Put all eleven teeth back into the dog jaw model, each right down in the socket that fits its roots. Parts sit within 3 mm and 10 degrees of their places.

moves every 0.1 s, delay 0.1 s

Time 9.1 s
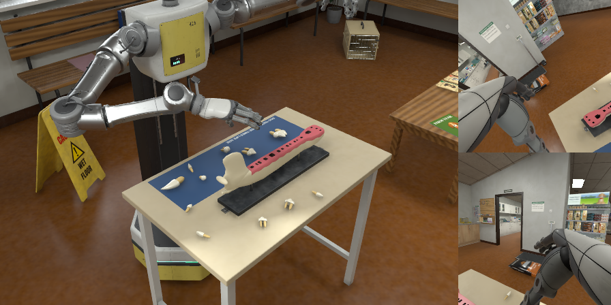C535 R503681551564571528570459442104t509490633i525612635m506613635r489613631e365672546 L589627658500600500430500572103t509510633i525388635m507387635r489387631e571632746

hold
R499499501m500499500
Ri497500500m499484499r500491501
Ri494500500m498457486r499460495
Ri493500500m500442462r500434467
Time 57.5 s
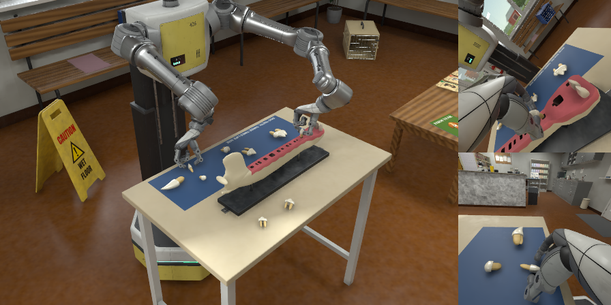C535 R450764602521586454408501460017t516527622i518573624m507547580r489544571e464672570 L559730610479596484571504430001t518462622i519437624m507452567r489453560e568664680

Rt501505500i501495500 L499508501t500494498
R500501500i500495500 L498507500t500494498
Rt501504500i500495500 L498505500500500500500t500494498
Rt501504500i500496500 L499502500t500494498
Rt501504500i501496500 L499502500t500493498
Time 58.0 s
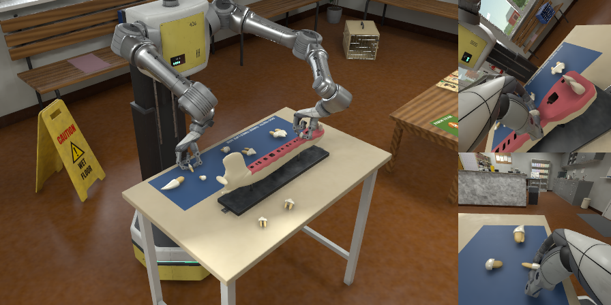C535 R450765601521586454408501460007t517533622i518566623m507547580r489544571e464672570 L559734610479596484571504430001t518462622i519437623m507452567r489453560e568666679

Rt500504501i500496501 Lt499493498i501507497
Rt499500500i500499500 Lt499493498
Rt500503499i500497498m500500499r500500499 Lt499493498
Rt500506498i501495497m500500496r500500497 Lt499494498
Rt500507498i501494497 Lt499494498
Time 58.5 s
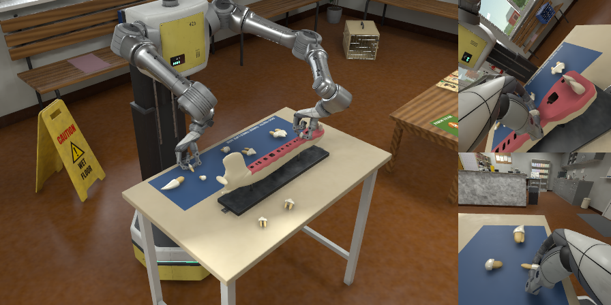C535 R450765601521586454408501460003t517536622i519563623m507547580r489544571e463672570 L559734610479596484571504430001t518462622i519437623m507452567r489453560e567666679

Rt500507498i501493497m500500497r500500497 Lt499494498
Rt500505499i501494498m500500497r500500497 Lt499494498
R499497500500501499500t500502500i500498500m500500497r500500497 Lt500496499i501504498
R500489500501502498500i500497499m500500497r500500497 L499500500t500499500i500501500
R505481501504507494500i500497499m500500497r500501498 Lt500501500i500499500
